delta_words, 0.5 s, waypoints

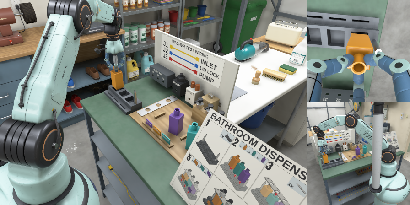R -189 518 1016, 0 100 -1, -20 1 98, 17, tips 0 -17 146, 15 8 146, -13 8 145. Base. Camera 679, 0 59 81, 100 -1 0

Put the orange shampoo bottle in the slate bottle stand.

R down 9 tipleft 1 close 15t500513494i487489492m513491492 B500500500
